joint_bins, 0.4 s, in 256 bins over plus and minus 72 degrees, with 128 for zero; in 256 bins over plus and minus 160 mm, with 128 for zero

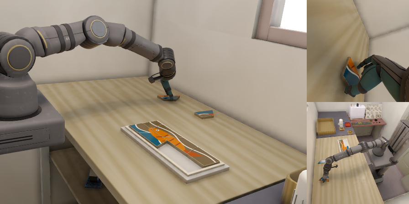R joints -18 73 -24 44 -111 -43 75, 699 154 18, 35 -13 -93, 34 94 0, 39, tips 13 4 104, 13 75 105, 6 37 62. Torso joints 521. Base. Camera -73 -901 431, 52 79 -33, 85 -52 8

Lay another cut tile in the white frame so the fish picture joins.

128 128 128 128 128 128 128 93 128 132 128 128 123 128 128 128 128 128 128 128 128
